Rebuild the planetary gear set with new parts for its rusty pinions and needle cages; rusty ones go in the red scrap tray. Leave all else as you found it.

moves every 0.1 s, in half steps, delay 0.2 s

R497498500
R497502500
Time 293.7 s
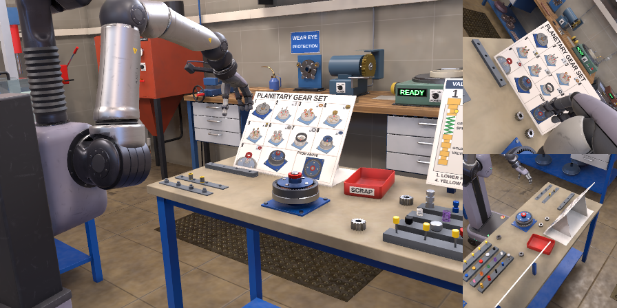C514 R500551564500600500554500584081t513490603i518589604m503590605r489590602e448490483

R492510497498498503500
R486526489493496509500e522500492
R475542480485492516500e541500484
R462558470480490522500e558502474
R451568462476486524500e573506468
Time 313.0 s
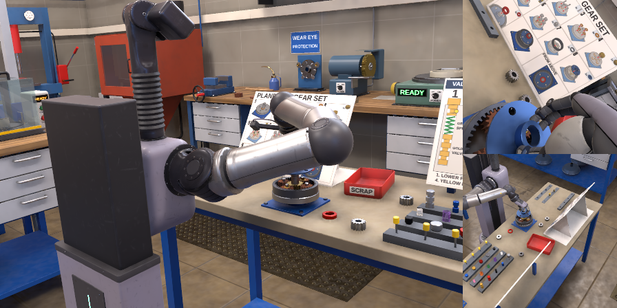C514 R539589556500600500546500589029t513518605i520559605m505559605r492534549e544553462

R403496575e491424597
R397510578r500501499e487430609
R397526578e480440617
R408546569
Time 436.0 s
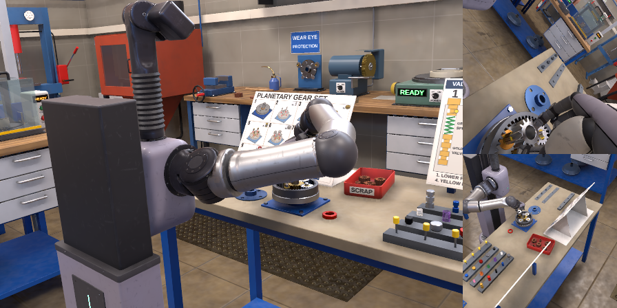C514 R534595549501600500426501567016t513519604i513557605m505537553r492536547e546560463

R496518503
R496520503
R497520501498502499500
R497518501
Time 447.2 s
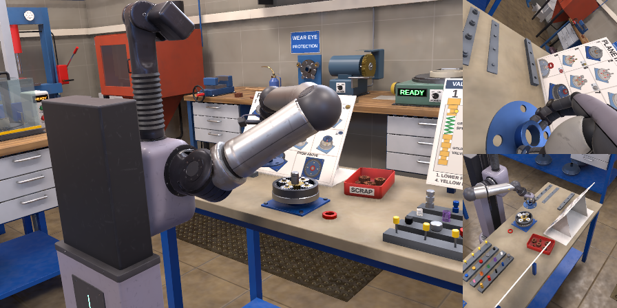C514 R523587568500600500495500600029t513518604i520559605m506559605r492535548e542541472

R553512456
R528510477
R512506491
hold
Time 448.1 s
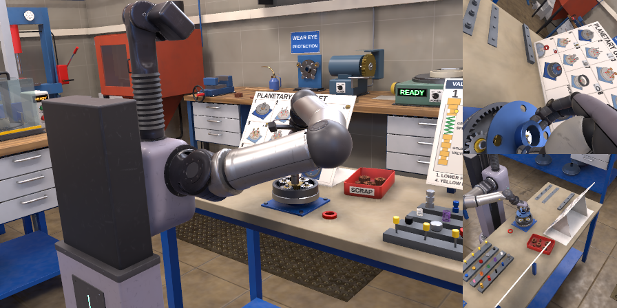C514 R540589555500600500495500600029t513518604i520559605m506559605r491536547e543554459

R496520503
R497524501
R497528501
R499528502
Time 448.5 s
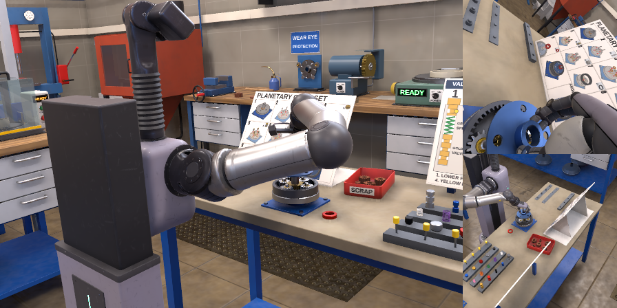C514 R540592556500600499495501600029t513518604i520559605m506559605r491536547e543554459

R497524501
R497522501
R499518502
hold
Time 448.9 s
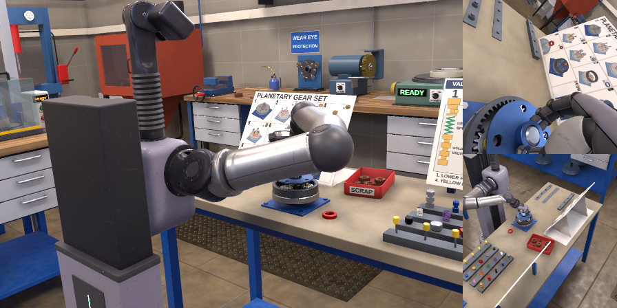C514 R539597556500600499495501600029t513518604i520559605m506559605r491536547e543556459

hold
hold
R497500501t501517496i499492498m499493498
Rt500506499i500497499m500497499
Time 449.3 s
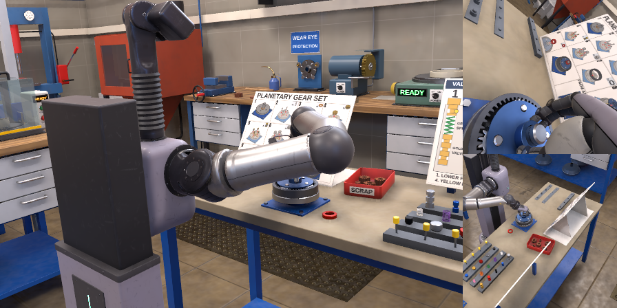C514 R539599556500600500495500600029t513518605i520559605m505559605r491536547e543557459

Rt500499500i500501500m500501500
R499498502t500498500i500502500m501502500
Rt500497500i500503500m500503500
Rt500496500i500504500m500504500
Rt500492500i500509500m500508500r500499504
Rt500494500m500507500r501498505
Rt500497500r501498507
hold
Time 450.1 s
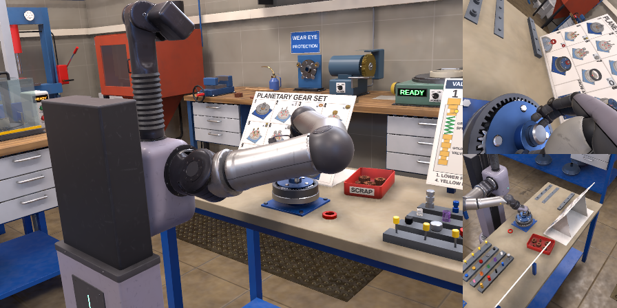C514 R540599556500600500495500600041t513512605i520565605m506565605r491535547e543556459

Rr500500503
hold
R498496499r500500501
R498480499
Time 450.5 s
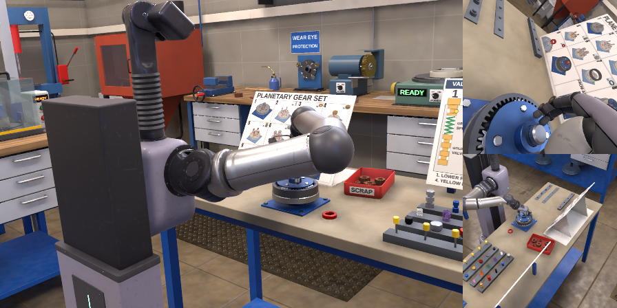C514 R540599556500600499495501600049t512509605i520570605m506570605r492534554e543556459

R502462496
R511448483
R521442466
R538456438
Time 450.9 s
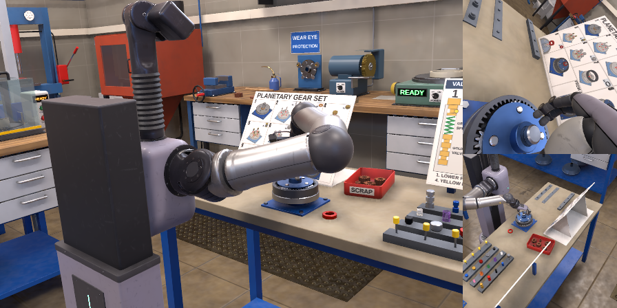C514 R540596555500600500495500600049t512509605i520570605m506570605r492533555e543556459

R553474419
R563490404
R565504401
R557528410e473594458
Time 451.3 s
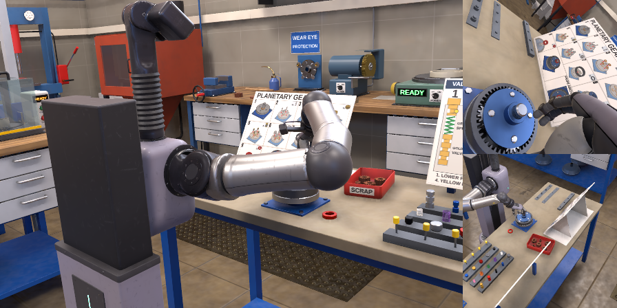C514 R547589545500600500496500600049t512509605i520570605m506570605r492533555e541563452

R547554425e469582465
R530578453
R515586476498500499500
R505578491
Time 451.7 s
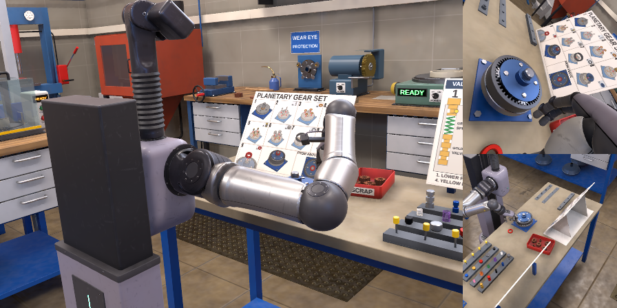C514 R557594530500600500495500600049t512509605i520570605m506570605r492533555e537579445

R501560498
R500536500
R499516502
hold
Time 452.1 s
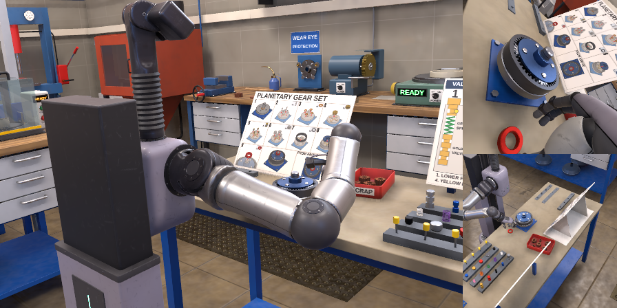C514 R558607528500600500495500600049t512509605i520570605m506570605r492533555e533586442

hold
hold
R497510501
R495520502
R495530502
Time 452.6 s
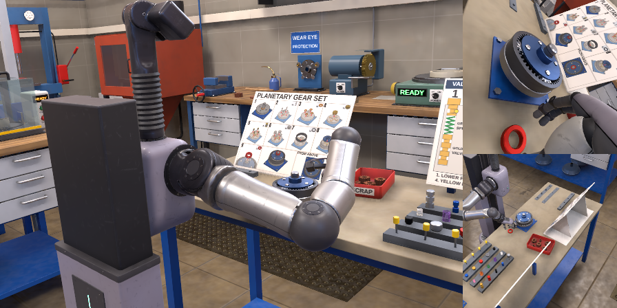C514 R558608528500600500495500600049t512509605i520570605m506570605r492533555e533587441

R497534501
R497532501
R497530501
R497518501
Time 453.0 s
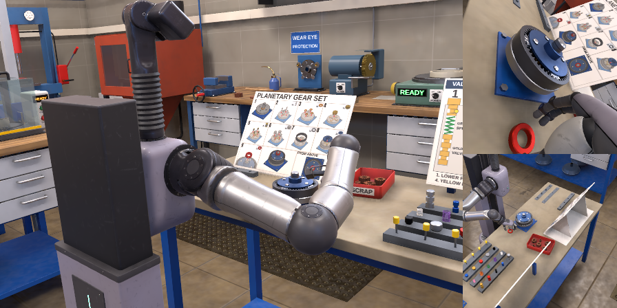C514 R558613528500600500495500600049t512509605i520570605m506570605r492533555e532588441

hold
R499502502
hold
hold
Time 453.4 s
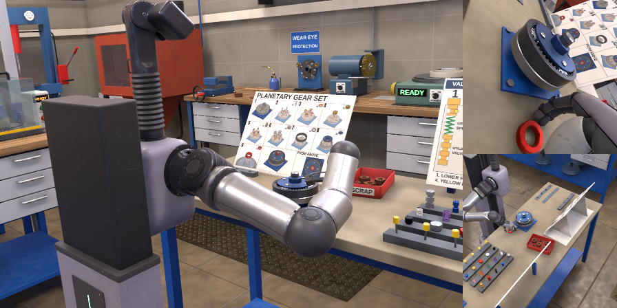C514 R558616528500600500495500600049t512509605i520570605m506570605r492533555e531589440

Rt500505500i500495500m500495500
R500500500
Rt500505500i500495500m500495500
Rt500504500i500495500m500495500
Rt500504500i500495500m500495500
Rt500504500i500495500m500495500
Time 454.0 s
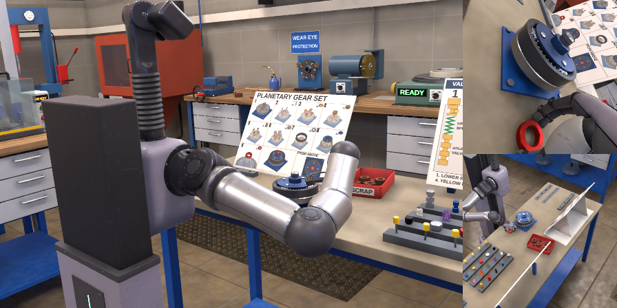C514 R558617528500600500495500600039t513513605i520565605m506565605r492533555e531589440

Rt500501500i500495500m500495500
Ri500499500m500499500
Rt500507499i499498499m500498499
Rt501513498i499496499m500496499r500500498
R499500502t501515497i499494499m500494498
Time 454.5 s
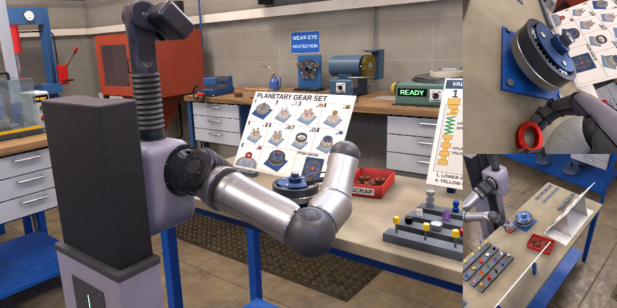C514 R558616528500600500495500600034t513514605i520560606m506561606r492533555e531589440

Rr500500497
R499490502t501514497i499493499m499493498
R499472502r500500498
R499444502r500500498
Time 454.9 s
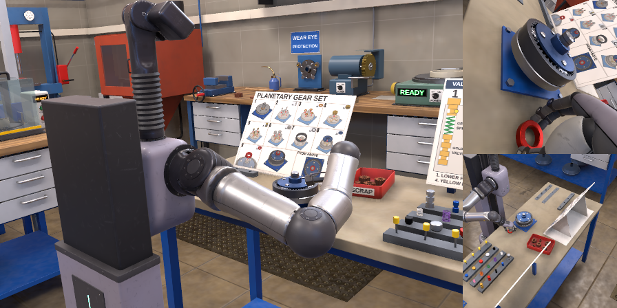C514 R558617528500600500495500600032t513517605i520560605m506561605r492534553e531589440

R499420502
R499402502i499492498r500500498
R498394504
R488400518r500501498
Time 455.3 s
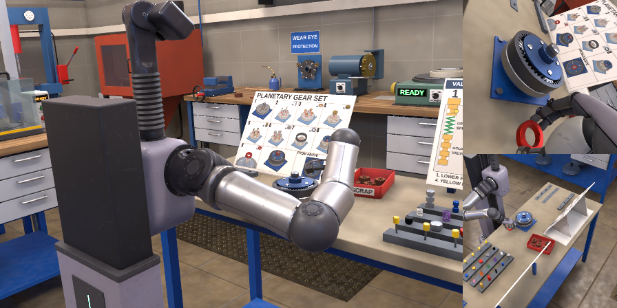C514 R558607528500600500495500600031t513517604i520560606m505561605r492534550e532587441

R470418543
R452444572
R438470594
R432488602t500513497r500501499
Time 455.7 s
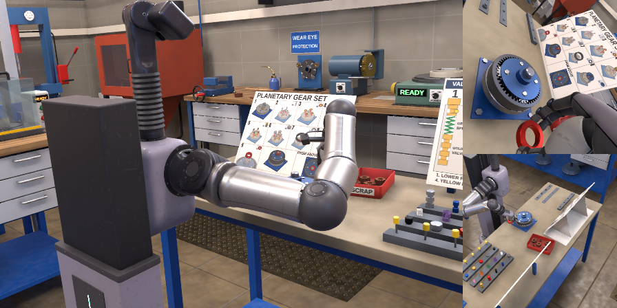C514 R555591532500600500495500600031t513517604i520560605m505561605r492534548e537579445

R432498602
R441504589
R456510565
R472512539
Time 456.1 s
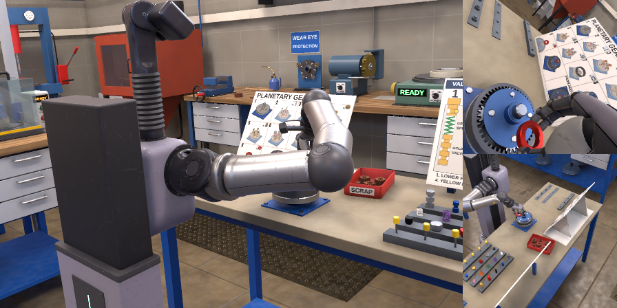C514 R544589549501600499495501600031t512517604i520560605m505561605r492535547e542564453

R485510519
hold
hold
hold
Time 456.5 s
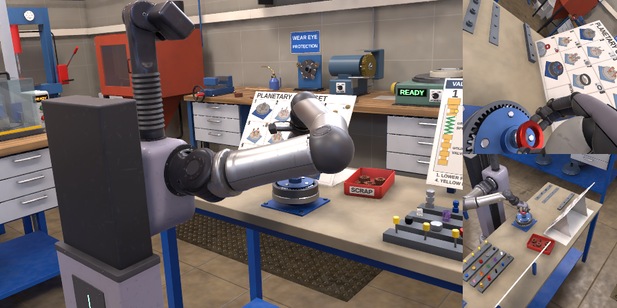C514 R540590555500600499495501600031t512517604i520560605m505561605r492535547e544557459

hold
R497504501
R495510502
R495514502
R497514501
R499514502
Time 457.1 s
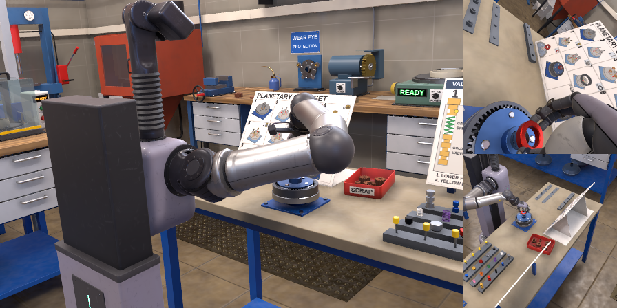C514 R539591556500600500495500600031t512517604i520560605m505561605r492535547e544557459

R499514502
R497516501
R497514501
R498510499
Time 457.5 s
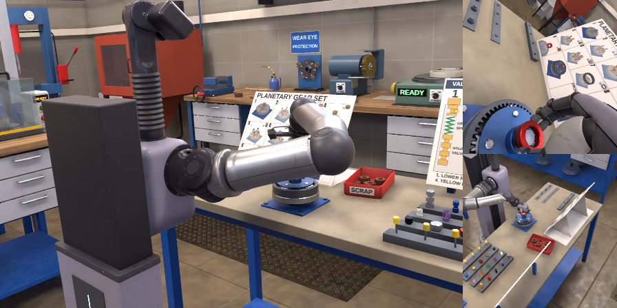C514 R539594556500600500495500600031t512517604i520560605m505561605r492535547e544557459

hold
hold
hold
R499502502t502517496i499492498m501492497
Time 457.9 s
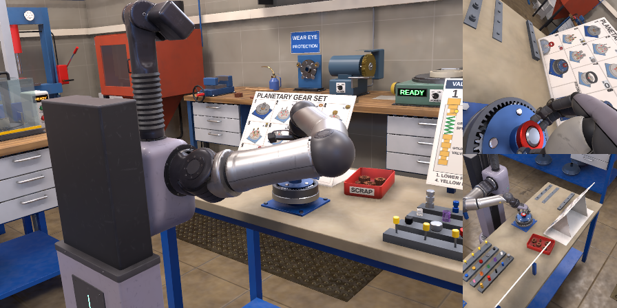C514 R539596556500600500495500600031t512517604i520560605m505561605r492535547e544558459

R499506502t503525493i499487497m500487496
R499508502t503528491i498486496m500486495
R497508501t503529491i498486496r499501500
R497508501i498486496
hold
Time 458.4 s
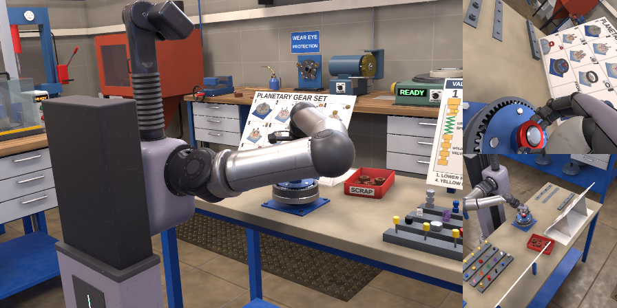C514 R539596556500600500495500600030t512517604i520559605m505560605r492535547e544558459

hold
R497502501
R497498501
R497496501
R497492501
hold
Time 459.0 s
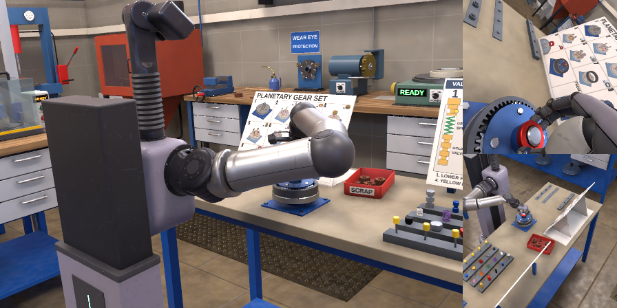C514 R539597556500600500495500600030t512517604i520559605m505560605r491536547e544558459

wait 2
Rt502515497i499493499m500493498
R497496501t500499500i500499500m500499500
R497498501t500499500i500501500m500501500
R497496501t500498500i500503500m500502500
R498480499t500497500i500504500m500504500
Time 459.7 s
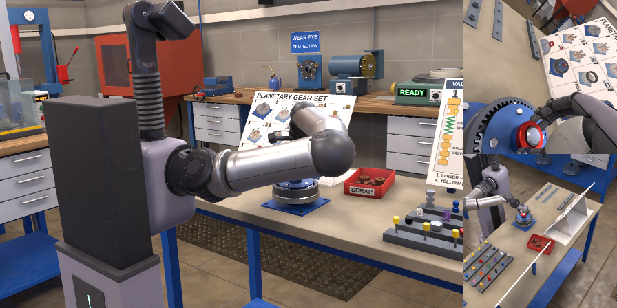C514 R539596556500600500495500600033t512515605i521560605m505561605r491536547e544558459

R498460499t500493500i500508500m500508500r500499502
R494438494t501486500i500515500m500515500r500498505
R486424488t501481500i499521500m500521500r501498506
R467418469t501481498i499519499m500519500r501499505
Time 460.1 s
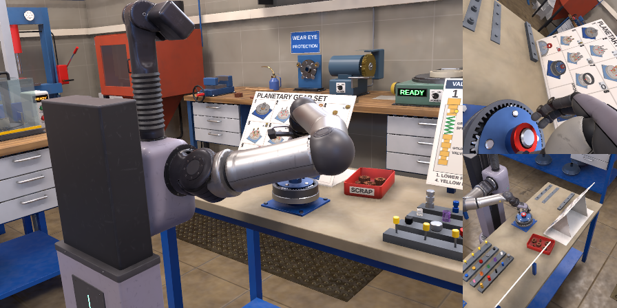C514 R539592556500600500495500600044t512510605i521566606m505568606r491536548e544557459

R450418450
R438424435i500505499r500500502e488522468
R435432431e491528470
R444448440e493526478
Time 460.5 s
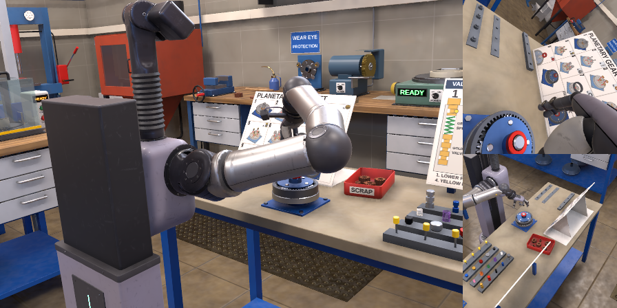C514 R534579550500600500495500600081t513490603i520588605m505589606r492534554e542555457

R457462457e495516484
R475480475
R488490489
hold
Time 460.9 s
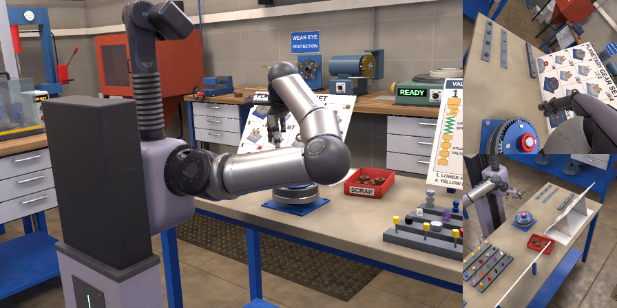C514 R525570540501600500495500600081t513489603i520588605m505589606r492534555e540560452

hold
hold
hold
hold
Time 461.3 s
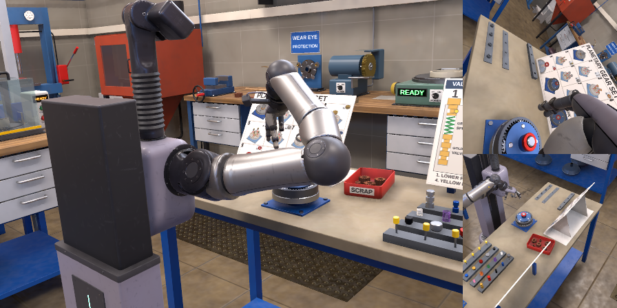C514 R524569539500600500495500600081t513489603i520588605m505589606r492534555e540560452

hold
hold
hold
hold
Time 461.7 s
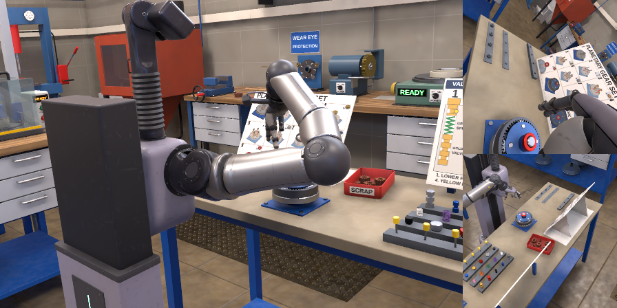C514 R524569539500600500495500600081t513489603i520588605m505589606r492534555e540560452

hold
